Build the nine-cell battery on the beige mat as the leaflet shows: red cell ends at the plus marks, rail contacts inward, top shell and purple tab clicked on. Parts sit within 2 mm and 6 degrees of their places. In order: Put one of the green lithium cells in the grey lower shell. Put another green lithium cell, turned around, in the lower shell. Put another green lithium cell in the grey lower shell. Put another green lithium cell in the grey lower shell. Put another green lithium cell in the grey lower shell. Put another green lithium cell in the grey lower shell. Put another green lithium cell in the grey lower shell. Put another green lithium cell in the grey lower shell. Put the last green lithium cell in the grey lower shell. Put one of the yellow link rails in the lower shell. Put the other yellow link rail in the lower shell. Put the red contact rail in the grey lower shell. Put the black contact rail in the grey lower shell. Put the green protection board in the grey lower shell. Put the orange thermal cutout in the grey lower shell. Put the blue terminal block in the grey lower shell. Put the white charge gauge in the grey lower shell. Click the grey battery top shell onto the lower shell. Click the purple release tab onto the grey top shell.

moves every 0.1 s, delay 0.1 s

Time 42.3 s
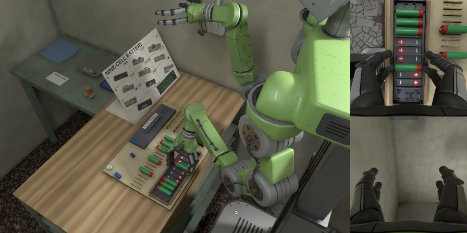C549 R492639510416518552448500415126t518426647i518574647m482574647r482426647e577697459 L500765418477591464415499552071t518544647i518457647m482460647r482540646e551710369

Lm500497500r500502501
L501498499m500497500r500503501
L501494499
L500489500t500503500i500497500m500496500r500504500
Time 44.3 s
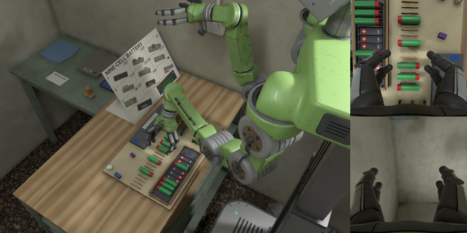C549 R492639510416518552448500415126t518426647i518574647m482574647r482426647e577697459 L480760440478591464415500552076t518546647i518454647m482454647r482546647e536702394

L502509498
L502511498
L501510498
L501508498t500497500i500503500m500502500r500498500
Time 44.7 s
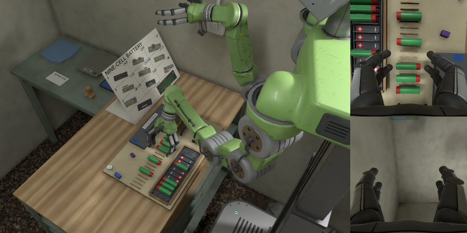C549 R492639510416518552448500415126t518426647i518574647m482574647r482426647e577697459 L480764440478591464415500552076t518546647i518454647m482454647r482546647e536704394

L501505498t500495500i500505500m500505500r500495500
L502503498t500495500
Lt500495500i500505500m500505500r500495500
Lt500495500i500505500m500505500r500495500
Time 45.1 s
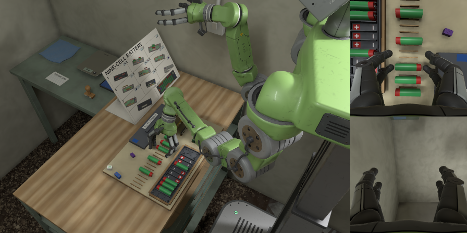C549 R492639510416518552448500415126t518426647i518574647m482574647r482426647e577697459 L480766440478591464415500552067t518541647i518459647m482459647r482542647e536704394

Lr500495500
Lt500496499i500506499m500506499r500494499
L501499498t500492499i500512498m500513498r500487498
L501493498t500488498i500518496m500520496r500480496
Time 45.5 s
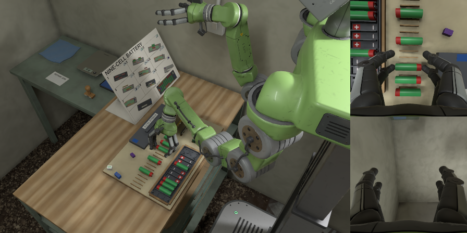C549 R492639510416518552448500415126t518426647i518574647m482574647r482426647e577697459 L480766440478591464415500552054t518535646i518466646m482461647r482539647e536704394

L502487498t500502501i500497501m500502500r500498500
L504481496t500506501
L508479493r500498500
L517484487500500501500m500503500r500497500
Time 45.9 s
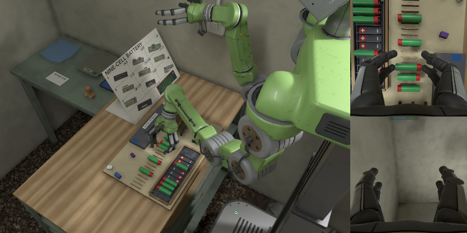C549 R492639510416518552448500415126t518426647i518574647m482574647r482426647e577697459 L481759439477591465415499552056t518536647i518465647m482461647r482539647e537703392

L526492480501500502500r500496500
L534497474501500503500m500504500
L538499471501500503500r500495500
L537502472501499503500m500505500
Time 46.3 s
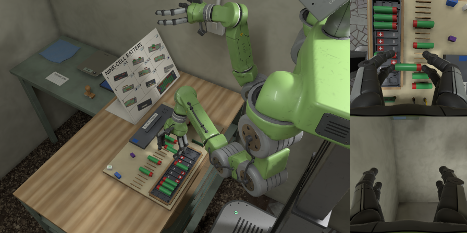C549 R492639510416518552448500415126t518426647i518574647m482574647r482426647e577697459 L494756430474591467415495553058t518537647i518463647m482461647r482539647e546706380

L531505476501499502500
L521511484m500506500r500495500
L512516491m500506499r500494499
L506515496
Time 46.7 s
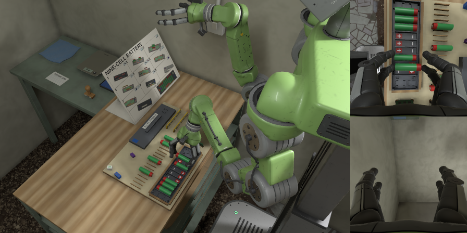C549 R492639509416518552448500415126t518426647i518574647m482574647r482426647e577697459 L503760423472590468415492552058t518537647i518463647m482461647r482539647e552709370

L503511498500500500500m500507499
Lr500493499
hold
Lm500508499
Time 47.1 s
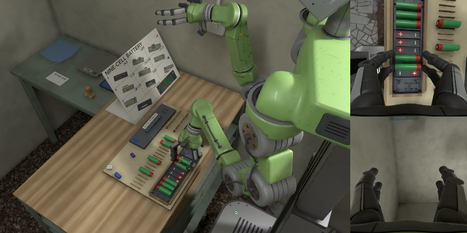C549 R492639510416518552448500415126t518426647i518574647m482574647r482426647e577697459 L503762423472590468415492552058t518537647i518463647m482461647r482538647e552710370

hold
L501501499r500492499
Lm500509499
L501502499
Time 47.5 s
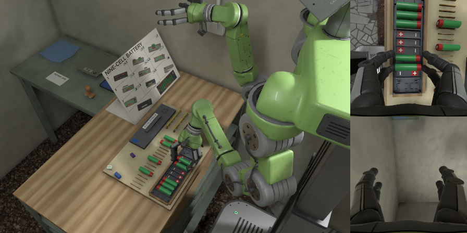C549 R492639510416518552448500415126t518426647i518574647m482574647r482426647e577697459 L503762422472590468415492552058t518537647i518463647m482461647r482538647e552710370

L500504499
L501504499500500501500r500491499
L501503498m500510499
L503502498
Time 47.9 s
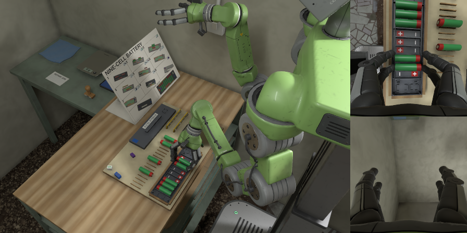C549 R492639510416518552448500415126t518426647i518574647m482574647r482426647e577697459 L503764422471590468415492552058t518537647i518463647m482461647r482538647e552711370

L503501498
L502501498499500498500m500510498r500490499
L501502499498500496500t500503500i500497500m500507499r500493499
L500502500498499495500t500507500i500493500m500503499r500498499
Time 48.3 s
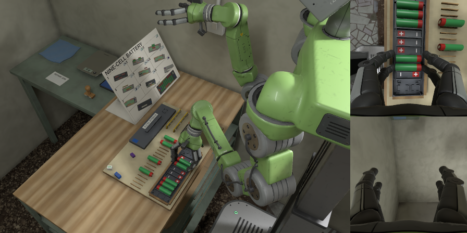C549 R492639510416518552448500415126t518426647i518574647m482574647r482426647e577697459 L503764422474590466415495552059t518537647i518463647m482462646r482539647e551710370

L499502500498500496500m500501499r500498499
L500501500498500497500m500500499r500499500
L501500499499500499500m500499500
Lm500499500r500501500
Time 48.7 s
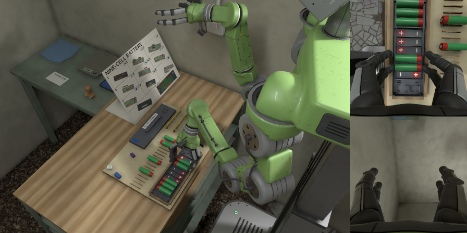C549 R492639510416518552448500415126t518426647i518574647m482574647r482426647e577697459 L503765423478591464415500552071t518544647i518457647m482461646r482540646e550709373

Lm500498501
Lr500502500
Lm500497500r500503500
Lm500497500
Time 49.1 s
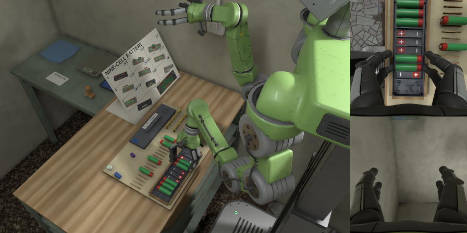C549 R492639510416518552448500415126t518426647i518574647m482574647r482426647e577697459 L503765422478591464415500552071t518544647i518456647m482458647r482541646e550709373

hold
hold
Lr500501500
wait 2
L501496499
L501491499t500503500i500497500m500497500r500503500
L499487502
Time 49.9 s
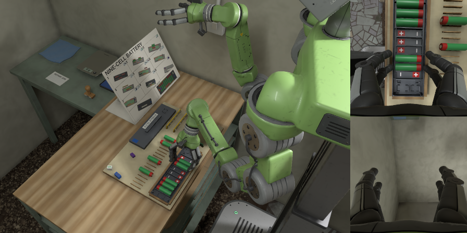C549 R492639510416518552448500415126t518426647i518574647m482574647r482426647e577697459 L503764423478591464415499552071t518544647i518456647m482456647r482543646e550709373

L496486506
L489488516
L481493525
L475497533
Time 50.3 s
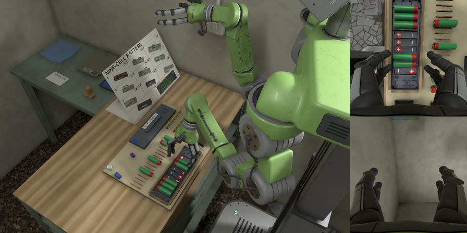C549 R492639509416518552447500415126t518426647i518574647m482574647r482426647e577697459 L499758427478591464415500552077t518546647i518454647m482454647r482546646e546706380

L472499537
L474501535
L478503529
L486503519501501500500
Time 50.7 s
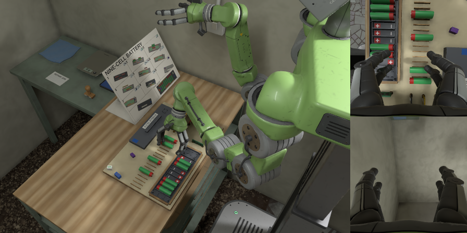C549 R492639510416518552447500415126t518426647i518574647m482574647r482426647e577697459 L488759442478590463414501552077t518546647i518454647m482454647r482546646e538702396

L493502509
L498501502
hold
L502499498
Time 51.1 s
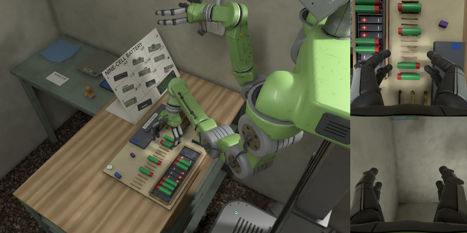C549 R492639510416518552448500415126t518426647i518574647m482574647r482426647e577697459 L484760447478590463415501552077t518546647i518454647m482454647r482546646e536701399

hold
L501500498
L501503498
L501505498
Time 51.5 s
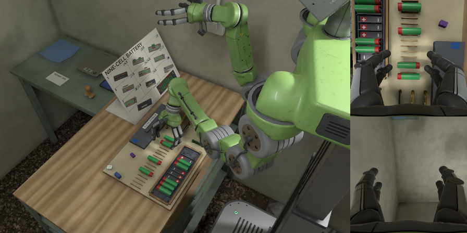C549 R492639510416518552448500415126t518426647i518574647m482574647r482426647e577697459 L484760447478591464415500552077t518546647i518454647m482454647r482546646e536701399

L501508498
L501510498
L501509498
L501507498t500497500i500502500m500503500r500497500
